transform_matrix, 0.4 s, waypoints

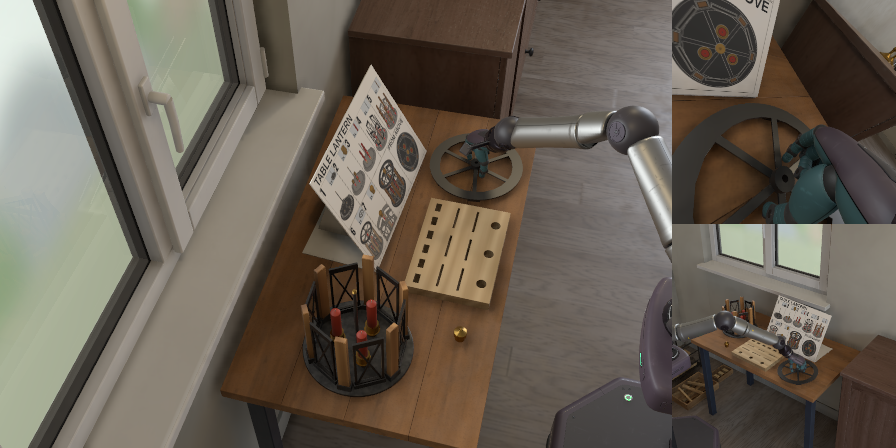R 579 -500 15, 0 0 -100, 61 -79 0, 35, tips 15 12 125, 15 81 125, 6 44 74, -10 40 66, -22 39 59. Base. Camera 410 1055 1631, 22 -60 -77, -96 -28 -5
matrix: 0.789 0.615 0.001 0.579 0.615 -0.789 0.001 -0.500 0.001 0.000 -1.000 0.015; gripper: 0.035; thumb: 0.015 0.012 0.125; index: 0.015 0.081 0.125; middle: 0.006 0.044 0.074; ring: -0.010 0.040 0.066; little: -0.022 0.039 0.059
base: 0.000 0.000 0.000

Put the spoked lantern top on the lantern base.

matrix: 0.789 0.614 0.000 0.578 0.614 -0.789 0.002 -0.500 0.001 -0.002 -1.000 0.013; gripper: 0.024; thumb: 0.015 0.019 0.125; index: 0.015 0.072 0.125; little: -0.021 0.039 0.059
